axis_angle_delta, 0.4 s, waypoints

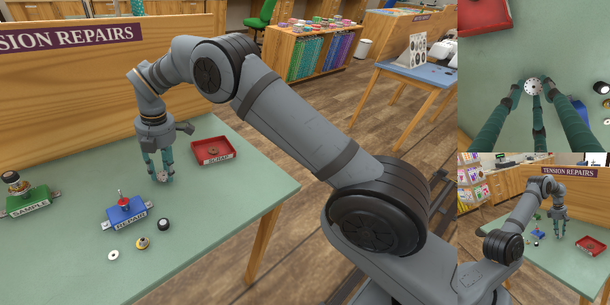R 687 140 889, 0 0 -100, -93 -36 0, 42. Base. Camera 200 292 1400, 58 -49 -65, -59 -80 7

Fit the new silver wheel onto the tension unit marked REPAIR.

position: -5.2 10.3 10.1; rotation: 0.75 0.66 0.07 0.4; gripper: 3.6
